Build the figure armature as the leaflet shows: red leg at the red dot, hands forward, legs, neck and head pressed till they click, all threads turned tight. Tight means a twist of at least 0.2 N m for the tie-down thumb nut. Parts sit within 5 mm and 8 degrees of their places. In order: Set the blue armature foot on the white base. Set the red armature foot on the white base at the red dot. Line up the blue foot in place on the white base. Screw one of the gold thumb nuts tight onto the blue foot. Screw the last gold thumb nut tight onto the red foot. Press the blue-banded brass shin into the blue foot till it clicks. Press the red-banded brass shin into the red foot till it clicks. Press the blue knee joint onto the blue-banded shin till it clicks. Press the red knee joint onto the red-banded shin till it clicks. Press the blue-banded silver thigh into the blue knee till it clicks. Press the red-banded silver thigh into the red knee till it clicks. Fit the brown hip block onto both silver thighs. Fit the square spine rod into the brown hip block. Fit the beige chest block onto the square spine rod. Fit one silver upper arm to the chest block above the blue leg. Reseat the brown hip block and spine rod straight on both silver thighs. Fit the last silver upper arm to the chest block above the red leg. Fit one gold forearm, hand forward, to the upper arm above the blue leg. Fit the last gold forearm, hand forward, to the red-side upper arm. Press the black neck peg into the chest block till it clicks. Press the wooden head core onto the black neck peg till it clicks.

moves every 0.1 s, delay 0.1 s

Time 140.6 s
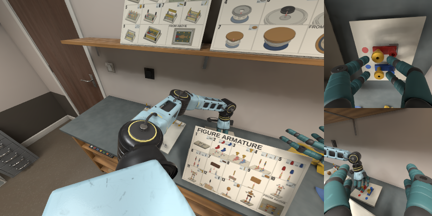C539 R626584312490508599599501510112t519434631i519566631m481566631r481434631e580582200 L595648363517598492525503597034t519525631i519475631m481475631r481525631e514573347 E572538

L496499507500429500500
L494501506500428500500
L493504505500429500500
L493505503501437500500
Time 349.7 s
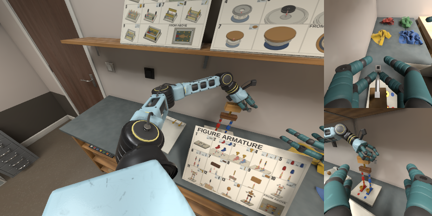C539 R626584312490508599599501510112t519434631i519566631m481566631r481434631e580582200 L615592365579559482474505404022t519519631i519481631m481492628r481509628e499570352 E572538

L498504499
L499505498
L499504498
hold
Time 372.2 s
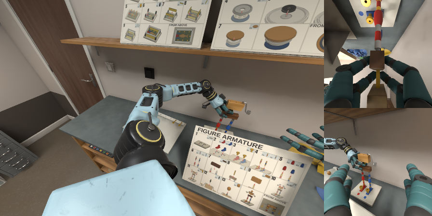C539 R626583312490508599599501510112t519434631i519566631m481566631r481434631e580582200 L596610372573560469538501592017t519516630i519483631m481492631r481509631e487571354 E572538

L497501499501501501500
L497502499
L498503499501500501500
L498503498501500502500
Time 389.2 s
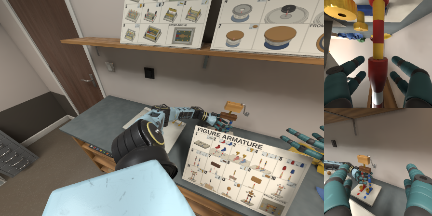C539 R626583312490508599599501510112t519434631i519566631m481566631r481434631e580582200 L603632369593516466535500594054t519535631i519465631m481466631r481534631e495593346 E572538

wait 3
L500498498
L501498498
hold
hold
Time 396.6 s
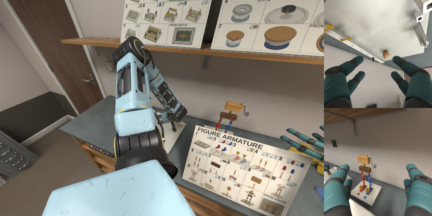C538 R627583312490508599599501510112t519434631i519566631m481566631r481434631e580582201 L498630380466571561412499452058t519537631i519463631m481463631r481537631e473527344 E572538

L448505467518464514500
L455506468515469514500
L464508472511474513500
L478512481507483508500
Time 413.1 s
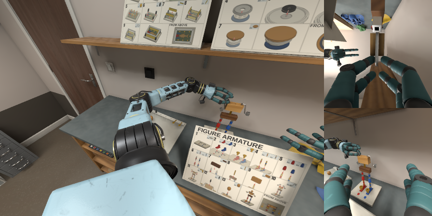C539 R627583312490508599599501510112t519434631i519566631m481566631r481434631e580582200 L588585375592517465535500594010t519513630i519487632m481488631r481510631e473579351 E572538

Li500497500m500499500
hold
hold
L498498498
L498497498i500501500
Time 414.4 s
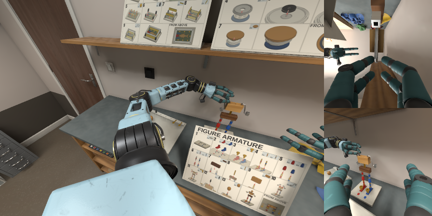C539 R627583312490508599599501510112t519434631i519566631m481566631r481434631e580582200 L588583375592517465535500594013t519514631i519485631m481485631r481514631e473578351 E572538

L499499498
hold
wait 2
L498498497
L498497496
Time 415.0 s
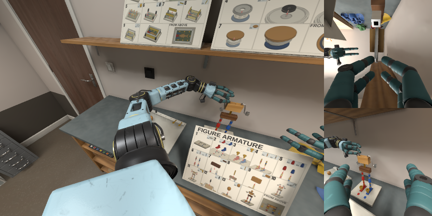C539 R627583312490508599599501510112t519434631i519566631m481566631r481434631e580582200 L588583375592517465535500594013t519514631i519485631m481485631r481514631e473578351 E572538

hold
hold
L498498497
hold
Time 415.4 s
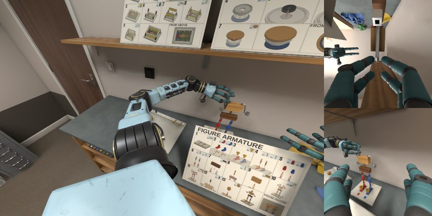C539 R627583312490508599599501510112t519434631i519566631m481566631r481434631e580582200 L588583374592517465535500594013t519514631i519485631m481485631r481514631e473578351 E572538

hold
hold
Lt500496501i500505500m500505500r500495500
hold
Lt500496500i500505500m500505500r500495500
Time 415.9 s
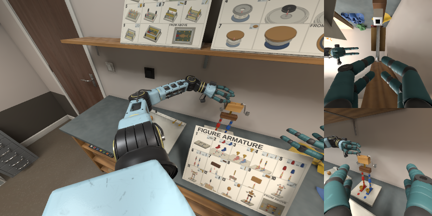C539 R627583312490508599599501510112t519434631i519566631m481566631r481434631e580582200 L588583374592517465535500594012t519514631i519486631m481486631r481514631e473578351 E572538

Lt500494500i500505500m500505500r500495500
Lt500494500i500505500m500505500r500495500
Lt500499500i500501500m500505500r500495500
Lt500495497i500510495m500508496r500492496
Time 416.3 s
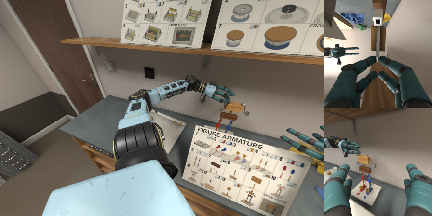C539 R627583312490508599599501510112t519434631i519566631m481566631r481434631e580582200 L588583374592517465535500594003t519509632i519490632m481492631r481508631e473578351 E572538

Lt500489494i500519490m500516491r500484491
Lt500484491i500525485m500522486r500478486
Li500523487
Lt500484492i500524487m500521487r500479487
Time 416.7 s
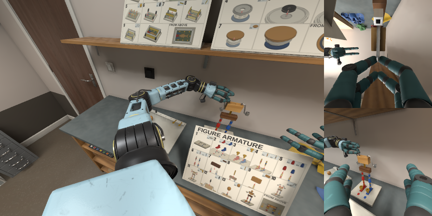C539 R627583312490508599599501510112t519434631i519566631m481566631r481434631e580582200 L588583374592517465535500594000t519508631i519492631m481495630r481505630e473578351 E572538

L498499498
hold
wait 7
L499498497501500502500
L500498497502500504500
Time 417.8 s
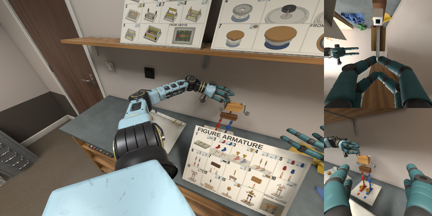C539 R627583312490508599599501510112t519434631i519566631m481566631r481434631e580582200 L588583374592517465535500594000t519508630i519491631m481495630r481505630e473578351 E572538

L501497497503500508500
L502498496504500512500
L503497496505500515500
L503497497506500516500
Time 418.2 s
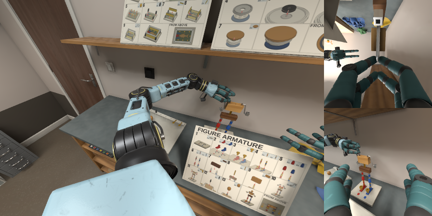C539 R627583312490508599599501510112t519434631i519566631m481566631r481434631e580582200 L589582373590526466535500594000t519508630i519491631m481495630r481505630e474574352 E572538

L503497497506500516500
L504498497506499516500
L504498497506499515500
L503499497505499513500
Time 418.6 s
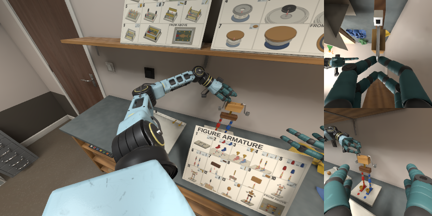C539 R627583312490508599599501510112t519434631i519566631m481566631r481434631e580582200 L591582373584544468535501594000t518507630i519491631m481495630r481505630e478571353 E572538

L502499497504500509500
L501499497502500506500
L500499498501500504500
hold
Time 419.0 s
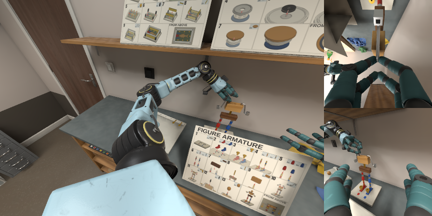C539 R626583312490508599599501510112t519434631i519566631m481566631r481434631e580582200 L591583373577556471535501594000t518507630i519491631m481495630r481505630e483572354 E572538

hold
hold
Lt500487494i500523488m500519489r500481489
L500499498t500489495i500520490m500517491r500483491
L501499497501500500500t500490496i500518491m500515492r500485492
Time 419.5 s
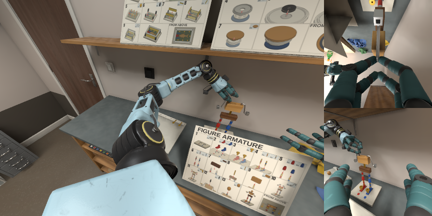C539 R626583312490508599599501510112t519434631i519566631m481566631r481434631e580582200 L592582373576558471535502594000t518508631i519492631m481495630r481505630e484572353 E572538

L502500497501500501500t500491496i500517492m500513493r500487493
L502501497i500516493m500512494r500488494
L502502498501500502500t500491496i500515493
L501502498501500502500t500492496i500514493m500511494r500489494
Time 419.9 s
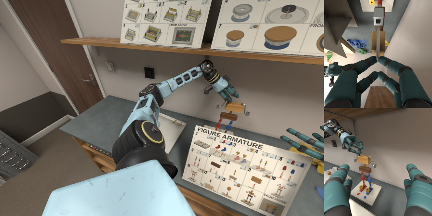C539 R626583312490508599599501510112t519434631i519566631m481566631r481434631e580582200 L593583372576559471535501594001t518508631i519491631m481494630r481505630e485572353 E572538

L500503498501500503500t500492497m500511495r500489495
L499504498501500503500i500514494r500490495
L499504498501500503500t500492497i500513494m500510495
L499504498
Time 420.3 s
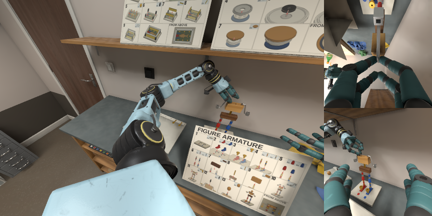C539 R626583312490508599599501510112t519434631i519566631m481566631r481434631e580582200 L593584372574561472535501594001t518509631i519492631m481494630r481506630e487572353 E572538

hold
hold
hold
hold
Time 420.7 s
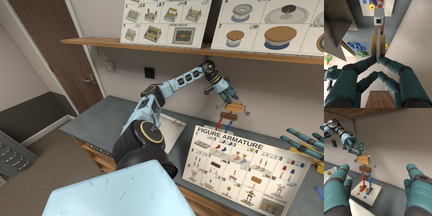C538 R627583312490508599599501510112t519434631i519566631m481566631r481434631e581582200 L593585372573562472535501594001t518509631i519491631m481494630r481506630e487572353 E572538

Lt500496499i500507498m500505498r500495498
Lt501500500i500499500m500500501r500501500
Lt500502500i500498500m500498500r500502500
Lt500504500i500496500m500496500r500504500
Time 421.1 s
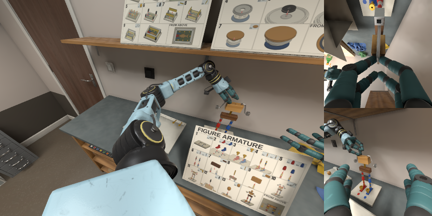C538 R627583312490508599599501510112t519434631i519566631m481566631r481434631e581582201 L593585372573562472535501594002t518509631i519490632m481493631r481507631e487572353 E572538

Lt500506500i500495500m500494500r500506500
Lt500507500i500494500m500494500r500506500
Li500494500
Lt501504500i500498500m500497500r500503500
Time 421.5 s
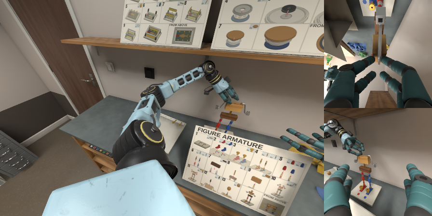C539 R626583312490508599599501510112t519434631i519566631m481566631r481434631e580582200 L593585372573563472535501594013t518515631i519486631m481488631r481512631e487572353 E572538

hold
L499498498i500502500
L499497499499500498500
L498494499499500496500t500499500i500501500
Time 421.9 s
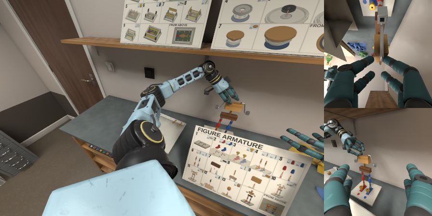C539 R626583312490508599599501510112t519434631i519566631m481566631r481434631e580582200 L593585372573562472535501594016t519517631i519485631m481486631r481514631e487572353 E572538

L497492499498500494500
L497491499498500493500t500497500
L497492499498500494500
L498493499
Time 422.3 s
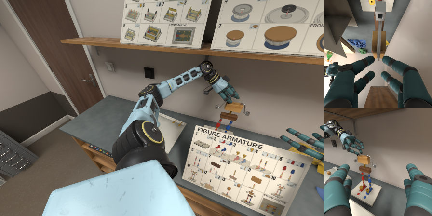C539 R626583312490508599599501510112t519434631i519566631m481566631r481434631e580582200 L593583372577557471535501594014t519516631i519485631m481486631r481514631e485572353 E572538

L498496498499500498500
hold
L499499498
hold
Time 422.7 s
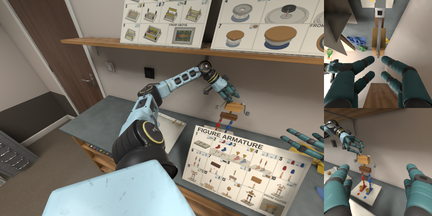C539 R626583312490508599599501510112t519434631i519566631m481566631r481434631e580582200 L592582372578555470535501594013t519514631i519485631m481486631r481514631e484572353 E572538

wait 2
Lt500496500i500505500m500505500r500496500
hold
Lt500495500i500505500m500505500r500496500
Lt500495500i500505500m500505500r500496500
Lt500495500i500505500m500505500r500496500
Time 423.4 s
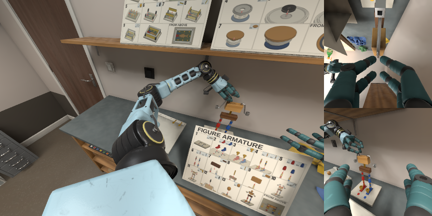C539 R626583312490508599599501510112t519434631i519566631m481566631r481434631e580582200 L592582372578554470535502594005t519511631i519490631m481490631r481511631e484572353 E572538

Lt500495500i500505500m500505500r500496500
Li500504500r500496500
Lt500499500i500503499m500503499r500498500
Lt500496498i500507497m500506497r500494498
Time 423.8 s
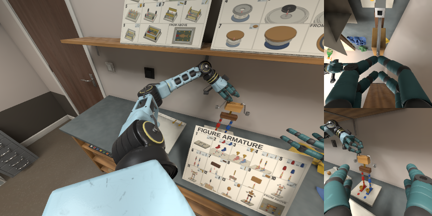C539 R626583312490508599599501510112t519434631i519566631m481566631r481434631e580582200 L592582372578554470535502594000t519506631i519493632m481494631r481507631e484572353 E572538

Lm500507497
Li500507497
L499500498
L499502498
L499503498
L499503499
L499503499m500505498r500495498
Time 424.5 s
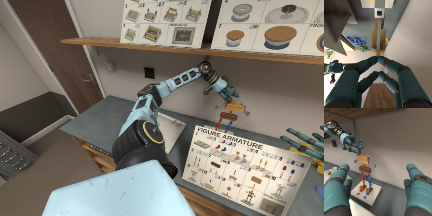C539 R626583312490508599599501510112t519434631i519566631m481566631r481434631e580582200 L592583372578554470535502594000t519506631i519494632m481495631r481507631e484572353 E572538

hold
L499501498t500493497i500511495m500510495r500490495
Lt500491496i500514493m500513494r500487494
Lt500494498i500510496m500509496r500492496
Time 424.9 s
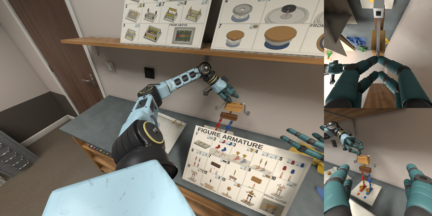C539 R626583312490508599599501510112t519434631i519566631m481566631r481434631e580582200 L593583373578554470535502594000t519506631i519494631m481495631r481507631e484572353 E572538

Lt500495498i500508496m500507497r500493497
hold
Lr500493497
hold
hold
L499500498
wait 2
L493496501i500508497
L485493505502501500500t500500499i500503498m500502498r500498498
L472496511510504501500t500508500i500494500m500493500r500506500
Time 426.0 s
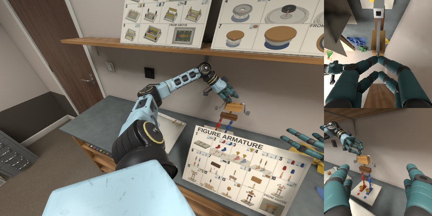C539 R626583312490508599599501510112t519434631i519566631m481566631r481434631e580582200 L592583373578555470535502594000t519505631i519494631m481495631r481507631e483572353 E572538

L461503517520508502500t500513500i500488500m500487500r500511500
L455513523531514504500i500488500m500487500r500511500
L453522525539519506500
L453529526543523508500r500504500
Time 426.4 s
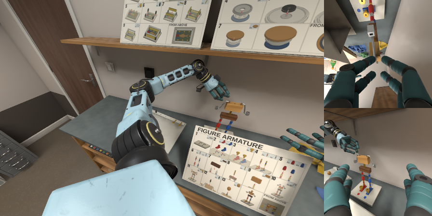C539 R626583312490508599599501510112t519434631i519566631m481566631r481434631e580582200 L581584378575561475542484589015t519516631i519485631m481486631r481515631e474565353 E572538

L454533525544526510500
L454534525543528512500
L454535524542529514500
L454537523541530516500
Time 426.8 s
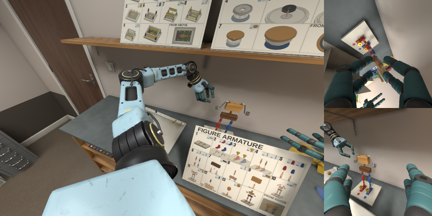C539 R627583312490508599599501510112t519434631i519566631m481566631r481434631e580582200 L566596388563577491567452556021t519519631i519481631m481481631r481519631e466552351 E572538

L454538521539531518500
L454541519537532521500
L455543516535533522500
L456548510533532524500
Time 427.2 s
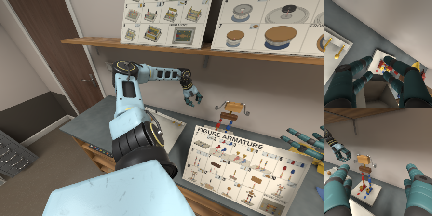C539 R627583312490508599599501510112t519434631i519566631m481566631r481434631e581582200 L550610397546588511588453503021t519519631i519481631m481481631r481519631e462544348 E572538

L459553501529531524500
L467557487523525520500
L476558475516518515500
L485557469510512510500
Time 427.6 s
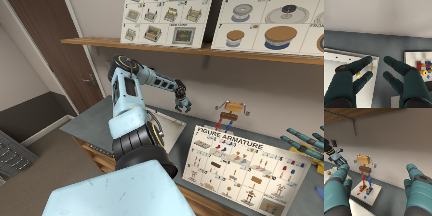C539 R627583312490508599599501510112t519434631i519566631m481566631r481434631e581582200 L536628399529591530590485459021t519519631i519481631m481481631r481519631e463540347 E572538

L490553471506507507500
L494543480504504504500
L496532488502502502500
L498518494
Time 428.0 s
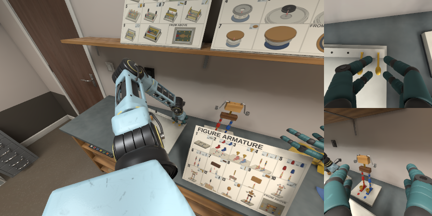C539 R627583312490508599599501510112t519434631i519566631m481566631r481434631e580582201 L532646391523591535585498448021t519519631i519481631m481481631r481519631e466545350 E572538

L499507496
hold
L499499498
hold
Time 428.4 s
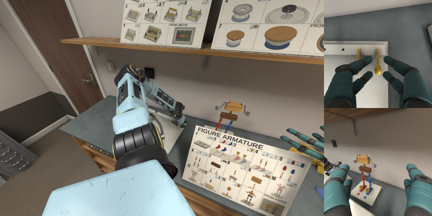C539 R627583312490508599599501510112t519434631i519566631m481566631r481434631e581582200 L531651389523591536585499447021t519519631i519481631m481481631r481519631e466548351 E572538

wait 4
L500499499
hold
hold
L499499499
hold
hold
L499504499
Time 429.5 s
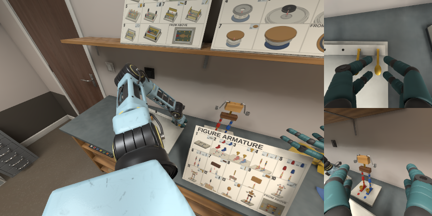C539 R627583312490508599599501510112t519434631i519566631m481566631r481434631e580582200 L531651389523591536585499447021t519519631i519481631m481481631r481519631e466548351 E572538

L499509499
L499513498
L499513498
L499512498
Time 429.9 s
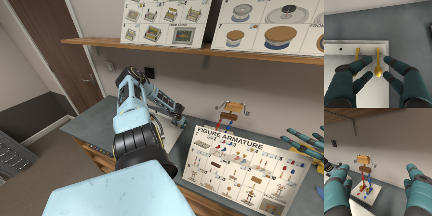C539 R627583312490508599599501510112t519434631i519566631m481566631r481434631e581582200 L531654389523591536585499447021t519519631i519481631m481481631r481519631e466550351 E572538

L499509499
hold
hold
hold
